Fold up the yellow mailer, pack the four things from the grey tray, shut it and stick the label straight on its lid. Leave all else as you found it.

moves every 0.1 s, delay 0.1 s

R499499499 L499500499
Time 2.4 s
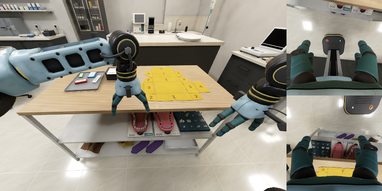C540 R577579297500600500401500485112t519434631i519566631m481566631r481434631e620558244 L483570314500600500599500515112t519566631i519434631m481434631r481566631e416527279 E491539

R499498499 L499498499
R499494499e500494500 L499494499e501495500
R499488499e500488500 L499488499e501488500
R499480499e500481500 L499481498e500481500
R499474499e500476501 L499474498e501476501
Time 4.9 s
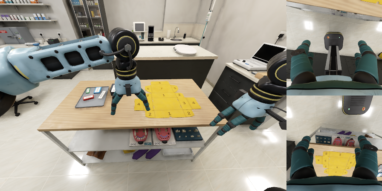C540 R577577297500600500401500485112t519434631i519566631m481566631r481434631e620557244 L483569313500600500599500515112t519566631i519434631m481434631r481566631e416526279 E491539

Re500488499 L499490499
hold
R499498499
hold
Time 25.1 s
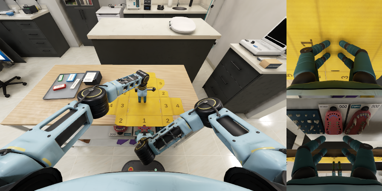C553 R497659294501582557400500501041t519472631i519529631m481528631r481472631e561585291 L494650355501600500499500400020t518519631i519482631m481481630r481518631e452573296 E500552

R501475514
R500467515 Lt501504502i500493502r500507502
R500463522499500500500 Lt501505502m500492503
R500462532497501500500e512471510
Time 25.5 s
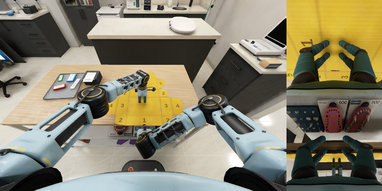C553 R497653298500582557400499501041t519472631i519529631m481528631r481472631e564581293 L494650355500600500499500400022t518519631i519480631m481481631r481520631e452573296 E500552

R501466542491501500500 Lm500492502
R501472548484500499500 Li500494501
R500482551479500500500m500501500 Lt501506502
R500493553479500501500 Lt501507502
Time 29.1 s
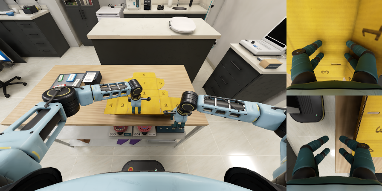C553 R544641307500600501501499600026t519479631i519520631m481521631r481479631e609567270 L485650335500600500499500400057t518536631i519463631m481463631r481536631e423573297 E500552

R487501540
R475501529i500503500 Lr500499501
R466500516t500505500i500497500m500496500r500505500
R463500506 Li500502500
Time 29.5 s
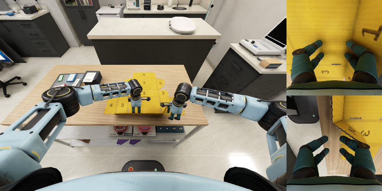C553 R540641318500600499501501600027t519478631i519521631m481522631r481478631e603569276 L484650335500600500499500400057t518536631i519464631m481464631r481537631e422573297 E500552

R463500501t500505500m500496500r500505500
R465500499t500503500i500496500m500496500r500503500 Lr500498501
R466500499t500504499i500495499m500494499r500506498e478504516
R467500499t500508497i500487496m500487496r500513495e478503515
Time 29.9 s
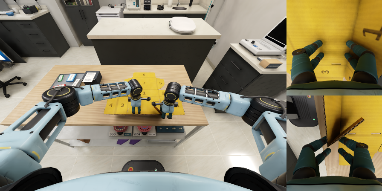C553 R528641319500600500501500600017t519484631i519517631m481517631r481484631e595571283 L484650335500600500499500400057t518536631i519464631m481464631r481537631e422573297 E500552

R471500500t500508497i500487495m500488495r500513495 Lm500502501
R479500500t500504498i500495498m500496498r500504498 Li500502501
R487496501t500501500i500497499r500503499 Lr500497501
R498477506t500499501i500498500m500504502r500501500
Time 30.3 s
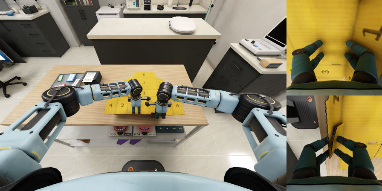C553 R520640319500600500502500600008t519489629i519513629m481508627r481489629e588572287 L484650335500600500499500400057t518536631i519464631m481464631r481537631e422572297 E500552

R511458514t500496501i500502501m500507503r500497501
R530459529500500500500t500494501i500504501m500509503r500494501
R546472544t500497500i500505501r500497500 Lt501499500m500501501
R554492555 Lr500496500
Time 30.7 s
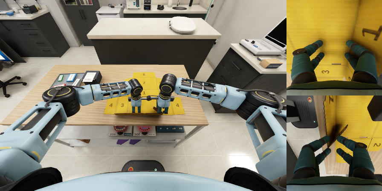C553 R525630324500600500501500600016t519483631i519515630m481515630r481483631e590568287 L485650335500600500499500400056t519536631i519464631m481464631r481537631e423572297 E500552

R554506561e504493499 Li500502500
R547518565
R541528566
R536535567
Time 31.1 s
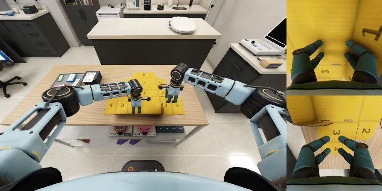C553 R541632343499600499501501600020t519482631i519518631m481518631r481482631e592566287 L484650335500600501499501400056t519536631i519463631m481464631r481536631e423572297 E500552

R534537566 Li500503500m500502500
R528535558 Lt500500501
R523532546 Lr500496501
R514529529
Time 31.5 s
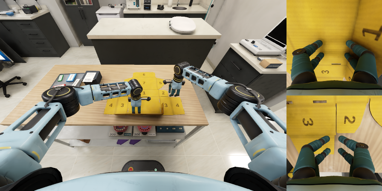C553 R552643364499600498501502600020t519482631i519518631m481518631r481482631e578570293 L484650335500600500499500400056t519536631i519464631m481464631r481537631e423572296 E500552

R506525516
R499518506
R494510502
R492504501e481500500 Lt499500500i500503500r500495500
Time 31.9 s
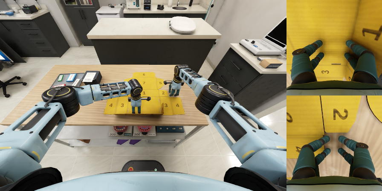C553 R555650369499600499501501600020t519482631i519518631m481518631r481482631e558572297 L485650335500600500499500400056t519536631i519464631m481464631r481537631e423572296 E500552

R491502501e483499500
R492501500e486499500
hold
hold
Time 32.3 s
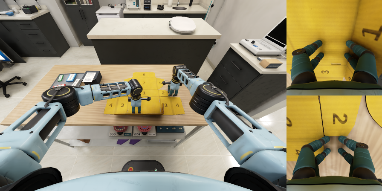C553 R552651369500600500502500600020t518482631i519518631m481518631r481482631e553572297 L484650335500600500499500400056t519536631i519463631m481463631r481536631e423573297 E500552

Lt500501500
Li500504500
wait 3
L499513498
Rt500500501i500500501 Lm500503501
Re489499499 L498513497 B501500500
R495501499
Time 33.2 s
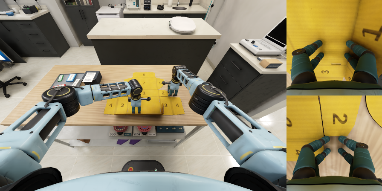C553 R552651369500600500502500600020t518482631i519518631m481518631r481482631e552572297 L484650335500600500500500400056t519536631i519463631m481464631r481536631e422573297 E500552

R495501499t501500500 L498513497r500495501
R495501499i500501500 B501499500
L498513497t499501501
L498513497i500504501 B502500500
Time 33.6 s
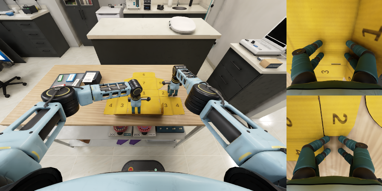C553 R552651369500600500502500600020t518482631i519518631m481518631r481482631e547571297 L484650335500600500500500400056t519536631i519464631m481464631r481536631e422572297 E500552

R496501499
Lt500502501
Ri500502500 L498514498
Lr500494500
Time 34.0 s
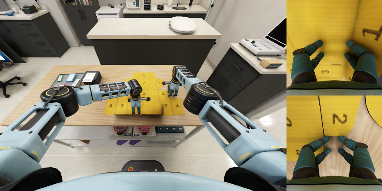C553 R552651369500600500501500600020t518482631i519517631m481518631r481482631e546571297 L484650334500600500500500400056t518536631i519464631m481464631r481537631e421572296 E500552

hold
Lt500501500m500503500
hold
Li500503500
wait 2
R503499502500500500500 L499501501500500500500
R506497503 Lr500494501
R508492505t501500499
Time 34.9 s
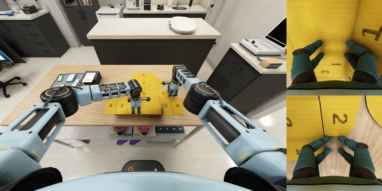C553 R552651369500600499501501600020t519482631i519518631m481518631r481482631e546571297 L484650334500600500500500400056t518536631i519464631m481464631r481536631e421572296 E500552

R507486504i500500501e523497502 Li500502500r500495500
R506482503t499500500i500499500e529496502 Lt500499500
R505483501i500499500e527496501
R503488496e537500499 L499501499i500500499m500500499
